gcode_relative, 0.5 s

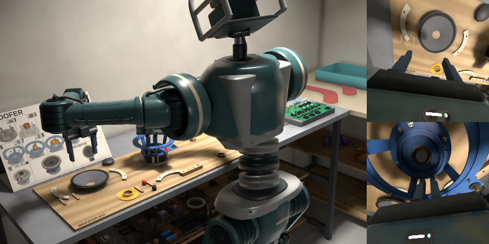R 477 31 70, -14 15 -98, -71 -70 -1, 13. L 482 316 156, 1 -1 -100, -1 -100 1, 77. Base. Camera -816 885 776, 73 -58 -36, -63 -77 -6

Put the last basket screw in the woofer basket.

T1 G91 G1 X3.0 Y-3.3 Z29.2 A0.0 B0.0 C0.0 S12.7
